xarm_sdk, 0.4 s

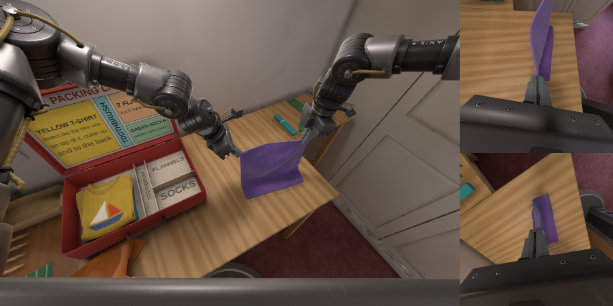R 553 -260 213, -3 9 -100, -98 -22 1, 3. L 500 -24 208, 11 -52 -85, -98 -22 0, 2. Base. Head 0 52. Camera 126 0 685, 62 0 -79, 0 -100 0
right.set_servo_cartesian([552.6, -260.5, 212.7, 179.6, 5.5, -77.3])
right.set_gripper_position(22)
left.set_servo_cartesian([500.2, -24.5, 208.1, 179.8, -32.1, -77.4])
left.set_gripper_position(18)
base.move(0.0, 0.0, 0.0)
head.move(0.1, 51.9)

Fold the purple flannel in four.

right.set_servo_cartesian([583.3, -253.8, 183.5, 180.0, 5.4, -77.2])
right.set_gripper_position(1)
left.set_servo_cartesian([529.9, -17.0, 178.4, 179.9, -31.6, -77.6])
left.set_gripper_position(29)
